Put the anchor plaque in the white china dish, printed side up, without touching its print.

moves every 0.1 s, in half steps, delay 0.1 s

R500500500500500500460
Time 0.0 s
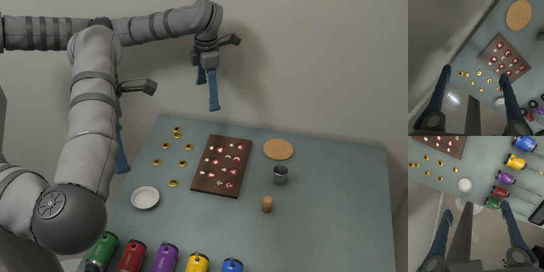C542 R447659414500600500528500404124e451610332 L498685497500600500528500404124e421644521

R503510505500500500460 L509494496498500496500
R505526515500502500460 L522484487497500490500
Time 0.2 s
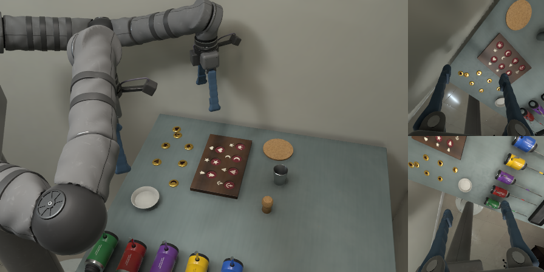C542 R447659414500600500528500404124e451610332 L498685497500600500528500404124e421644521

R511550532 L544468476496500482500
R519572548500504500500 L566452463493500472500
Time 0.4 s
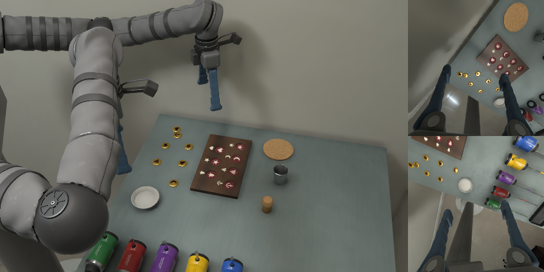C542 R448661415500600500527500404117e452611333 L500684496503600499528498404124e422644520

R525588565500504500460 L584436454492500466500
R530596579502504499460 L595424449490500461500
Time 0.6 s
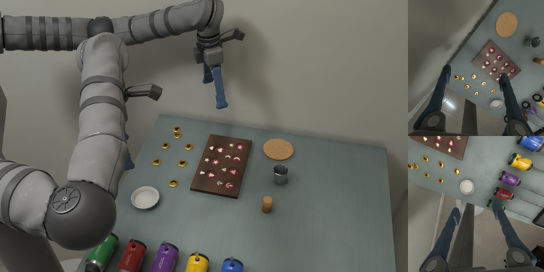C542 R449667419500600500526500404078e453614336 L505680493510600497528495404124e423643518

R533598591502504499460 L601416446490500456500
R538596600502504499462 L601410446489500454500
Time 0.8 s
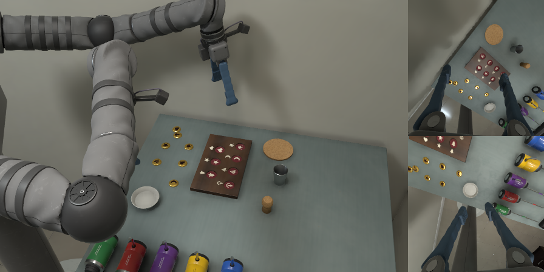C542 R451674425499600500525500403037e456617341 L512675489519598495527490404124e424640515

R540590605502506499500 L601406446489500454500
R543586610e524556604 L600400449489500454500
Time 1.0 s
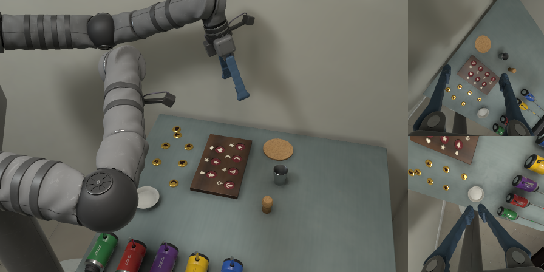C542 R454682433499600499524500403008e459621348 L520668485531595492526484405124e425637513

R543578615501506497500e518554609 L596396451488500452500
R544574617 L592392452488500452500
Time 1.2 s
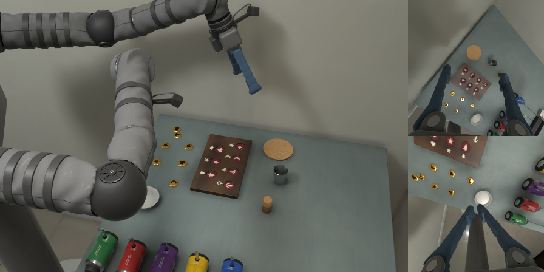C542 R458689442499600499523500403008e461625356 L528660481541590489523478405124e426634510

R546568620501506497500 L589392454488500452500
R546562622 L587388455488500452500
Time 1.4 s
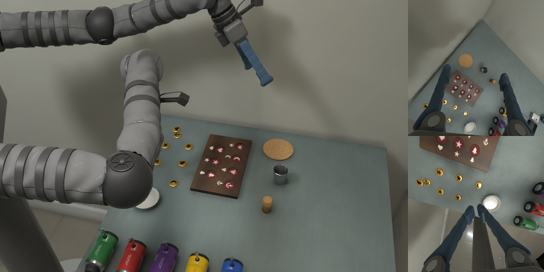C542 R461694451499600499521499402008e462629365 L535652477552584487520472406124e427631508

R548558626504506498500 L583388459488500452500
R547554628 L577388462488500452500
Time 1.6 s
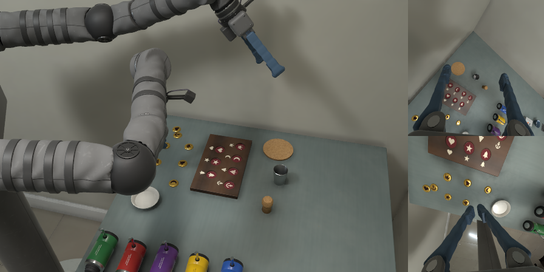C542 R464699460499600499520499402008e462632375 L542644474562577484517467407124e428627506

R547552628502506499500 L567396469490500456500
R547550628501506497500e469528636 L555412475490500462500
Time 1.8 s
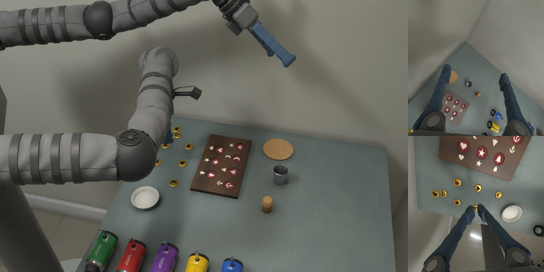C542 R468704470499600499519500402008e462634385 L548635471570569482513463408124e428624504

R548550626e459528638 L540430482492500470500
R546552622503504496500 L528450489493500477500
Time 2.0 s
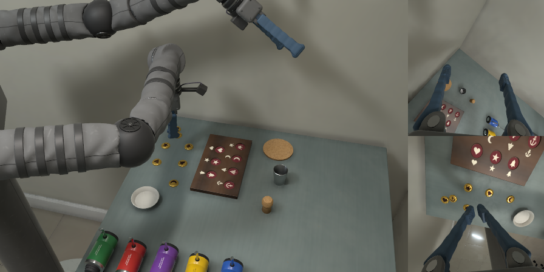C542 R472707480499600499517499401008e459636396 L552628469577561480509460409124e428622503

R541554607503504496500 L517470494
R533556586 L510484497
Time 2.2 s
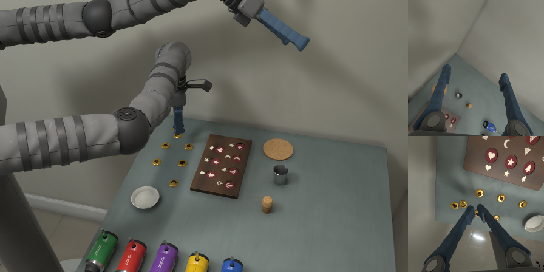C542 R475712489499600499516499401008e456638407 L554624468580556479506458410124e428622502

R522554558 L504494498500500496500
R514546533
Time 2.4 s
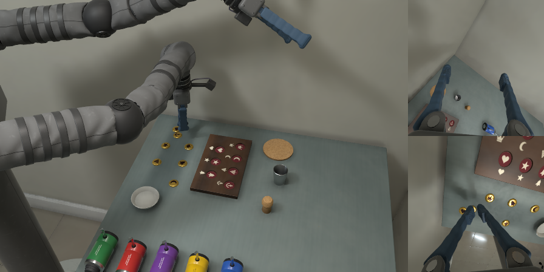C542 R477716496499600499515499401008e451640417 L555623468581555479506457410124e428622502

R508532516
R504520507
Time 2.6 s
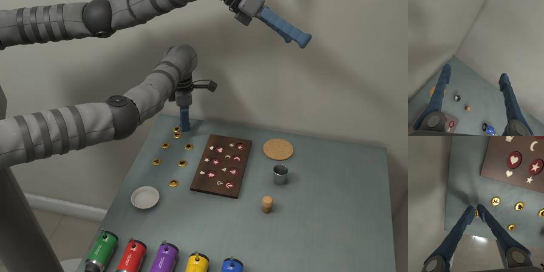C542 R478720499499600499515499401008e448642422 L555623468581554479505457410124e428622502

hold
hold
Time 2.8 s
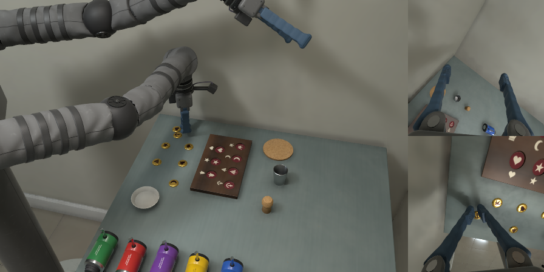C542 R479721499500600500515500401008e447643423 L555623468581554479505457410124e428622503

hold
hold
R499508498500504500500
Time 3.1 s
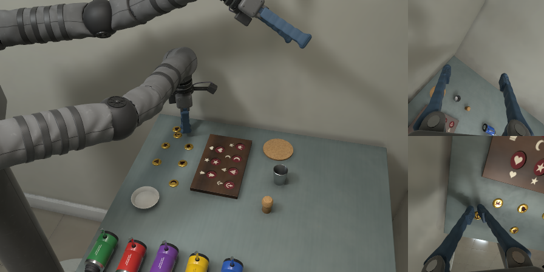C542 R479721499500600500515500401008e447643423 L555623468581554479505457410124e428622503

R499518498500506500500
R497522499
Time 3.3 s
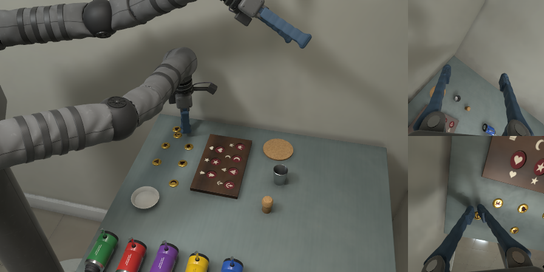C542 R479722499500600500514500401008e447643423 L555623468581554479505457410124e428622503

R497522499
R498518501
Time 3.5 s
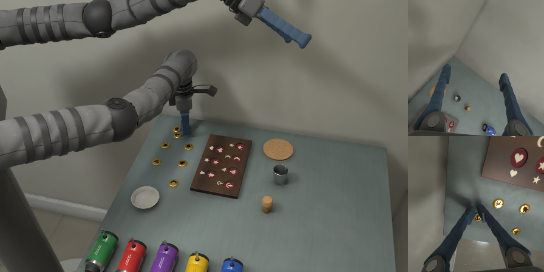C542 R479724499500600500513500401008e446644423 L555623468581554479505457410124e428622503

R500516500
R500512500
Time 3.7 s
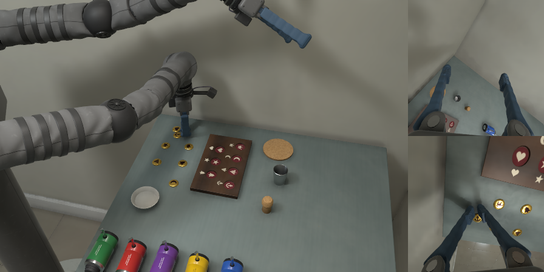C542 R478725499500600500512500401008e446645423 L555623468581554479505457410124e428622503

R500508500
hold
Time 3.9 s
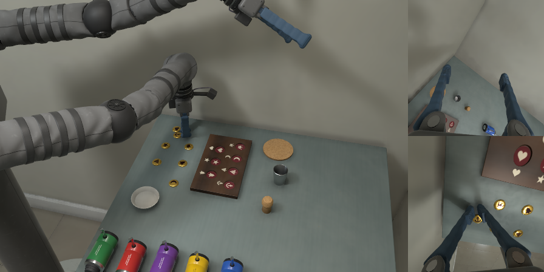C542 R478726499500600500512500401008e445646424 L555623468581554479505457410124e428622503

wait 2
R496504497500504500500
R491502495500508500500
R485502492500520500500
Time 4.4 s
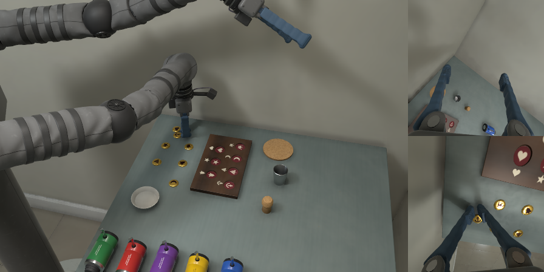C542 R478726499500600500512500401008e445646424 L555623468581554479505457410124e428622503

R480502490501530502500
R474502488500540500500
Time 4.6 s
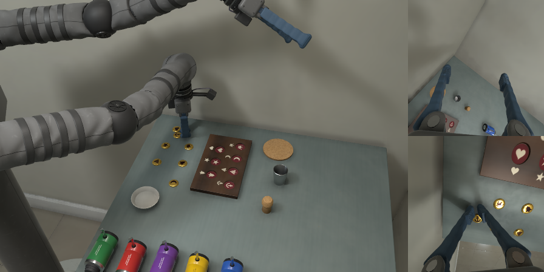C542 R478726499500600500508500400008e446646423 L555623468581554479505457410124e428622503

R471502487500544500500
R465502488500540500500e509518473
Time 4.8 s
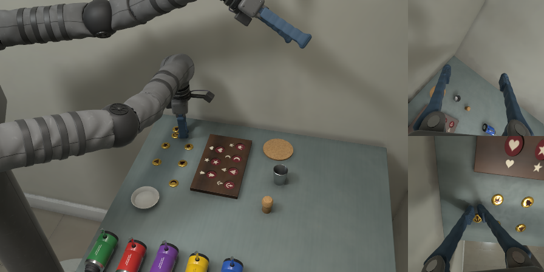C542 R476726498500600500499500400008e447647420 L555623468581554479505457410124e428622503

R462502492501534502500e506520477
R460502495501524502500
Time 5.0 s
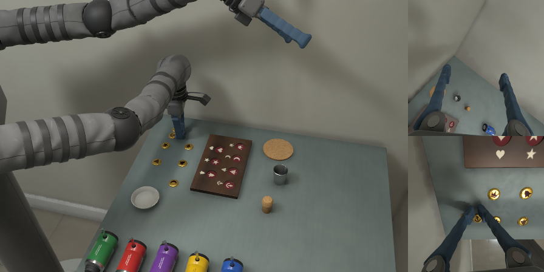C542 R474726497501600500487500401008e448647418 L555623468581554479505457410124e428622503

R460502500500516500500
R460502504500510500500
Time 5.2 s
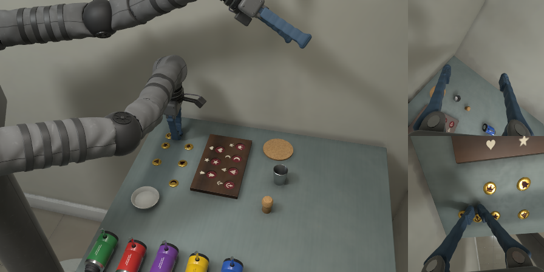C542 R470726496500600500479500402008e449649416 L555623468581554479505457410124e428622503

R459504507
R458504510
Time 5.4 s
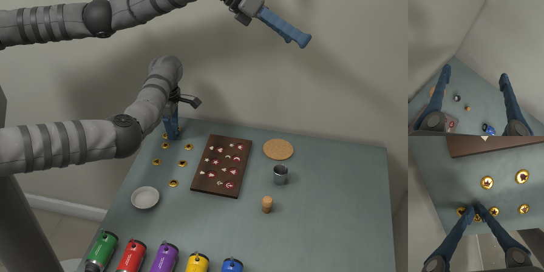C542 R467726496500600501476501403008e449650415 L555623468581554479505457410124e428622503

R460504509
R462504510
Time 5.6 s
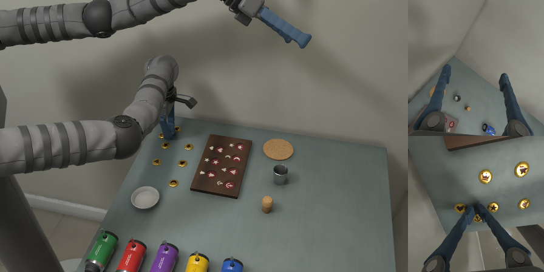C542 R464726497500600501475501403008e449650415 L555623468581554479505457410124e428622503

R469502509
R475502508
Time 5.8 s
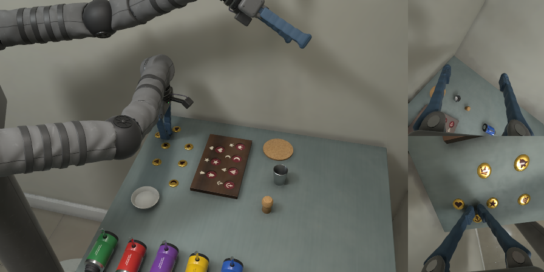C542 R462726497500600500475500403008e449650415 L555623468581554479505457410124e428622503

R481502507
R491502504
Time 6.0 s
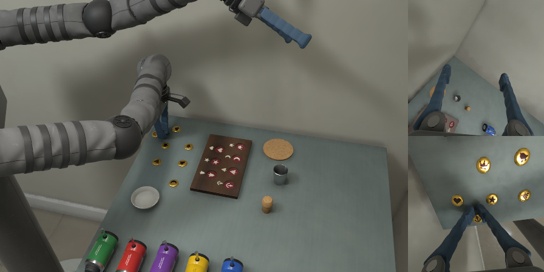C542 R459726498500600500475500403008e448651416 L555623468581554479505457410124e428622503

hold
hold
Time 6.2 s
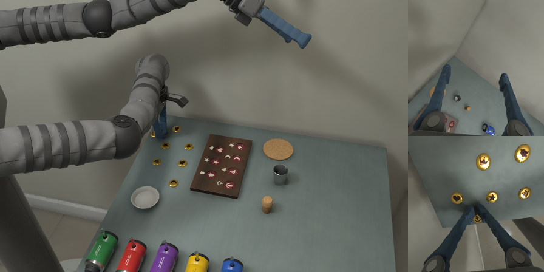C542 R458726498500600500475500403008e448651416 L555623468581554479505457410124e428622503

hold
hold
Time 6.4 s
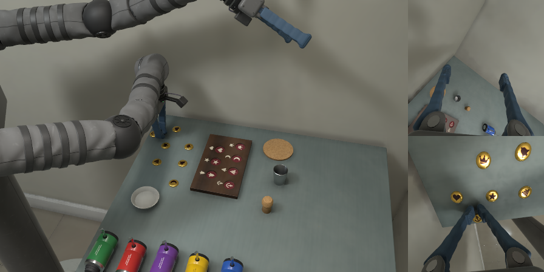C542 R458726499500600500475500403008e448651416 L555623468581554479505457410124e428622503

R496502502
R492502502
R488502503
